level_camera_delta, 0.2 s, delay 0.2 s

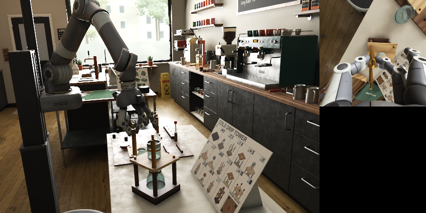R -123 361 1053, 4 100 3, 71 -5 70, 10, tips 0 -19 175, 30 95 176, 0 15 178, -30 95 177. Base. Camera 1427, -1 25 97, 100 4 0

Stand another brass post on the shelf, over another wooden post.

R499509500501500499490t500527486i500500500m500458474r500500500 B500500500
